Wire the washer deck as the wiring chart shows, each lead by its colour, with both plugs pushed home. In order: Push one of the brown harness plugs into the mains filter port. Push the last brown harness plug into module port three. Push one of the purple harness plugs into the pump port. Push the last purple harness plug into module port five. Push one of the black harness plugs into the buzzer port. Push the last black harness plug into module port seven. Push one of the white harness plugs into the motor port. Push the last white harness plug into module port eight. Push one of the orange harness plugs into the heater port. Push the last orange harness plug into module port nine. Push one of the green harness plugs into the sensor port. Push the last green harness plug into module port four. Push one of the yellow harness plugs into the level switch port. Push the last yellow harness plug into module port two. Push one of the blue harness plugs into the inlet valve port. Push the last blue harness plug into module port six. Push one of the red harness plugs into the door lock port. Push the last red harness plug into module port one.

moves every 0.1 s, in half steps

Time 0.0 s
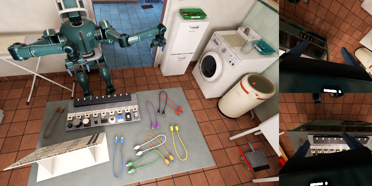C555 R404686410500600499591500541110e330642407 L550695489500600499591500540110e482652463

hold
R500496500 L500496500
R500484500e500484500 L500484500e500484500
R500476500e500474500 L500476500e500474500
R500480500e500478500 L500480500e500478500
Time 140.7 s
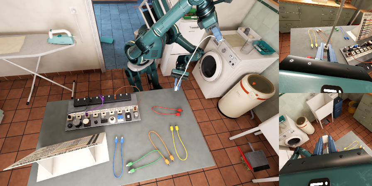C555 R595585380572566481474500403017e513610401 L571679376475544414404502528013e636681473

B496494496
B495490493
B493486490
B492483488
B490481486
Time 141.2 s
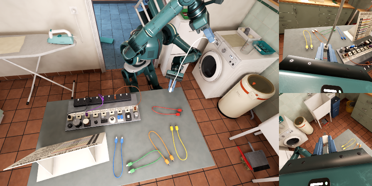C555 R584585376572566478471500404017e504610400 L559680373473544414405502532013e628681469

B488478484
R500500500 B486475482
B485472480
B484470478
B483468477
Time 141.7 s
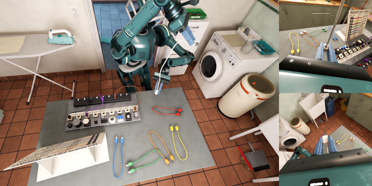C555 R561585369570566474465500406017e482610398 L537680368467544416407502538013e611681458

B482466475
B481465474
B481464473
B480463473
B480462472
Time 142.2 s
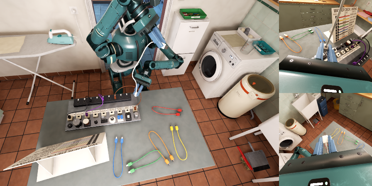C555 R524585361567567466455500411017e452610398 L500680362458544421412502547013e585681445

B479461472
B479461472
B479461472
B479462472
B480463472
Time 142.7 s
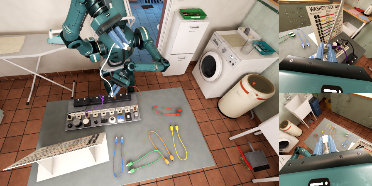C555 R486585357563566460446500416017e418610401 L462680361450544425418502557013e556681434

B481464473
B481465474
B482466476
B483468477
B484471479
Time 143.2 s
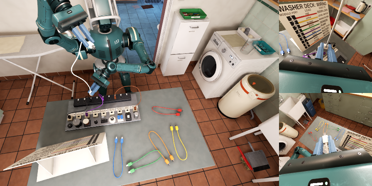C555 R456585357559566454439500421017e389610407 L432679363444544430423502563013e530681427

B486473480
B487475482
B489478484
B490481487
B492484489
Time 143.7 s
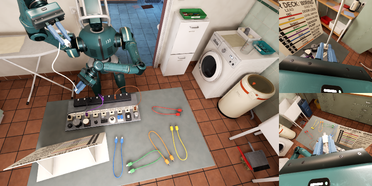C555 R433585358556566451434500425017e369610413 L410680366439544434427502568013e511681423

B493488491
B495491493
B497494495
hold
B499495497
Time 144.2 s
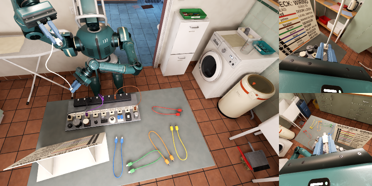C555 R425585359555566449432500427017e363610416 L402680367438544435429502570013e505681423

B498488492
B496479486
B494475483
B494475484
B496479487
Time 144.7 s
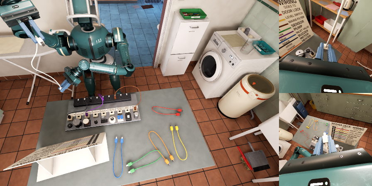C555 R406585359552566446428500430017e349610418 L384680368435544438432502574013e491681418

B498487492
hold
hold
hold
hold
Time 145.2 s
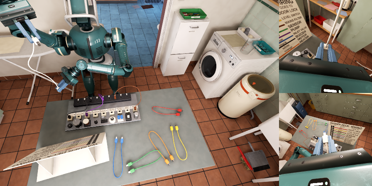C555 R404585359552567446428500431017e345610419 L381679368434544439433502574013e487681417

hold
hold
hold
hold
hold
R491512492504510502500 L508504504500490497500
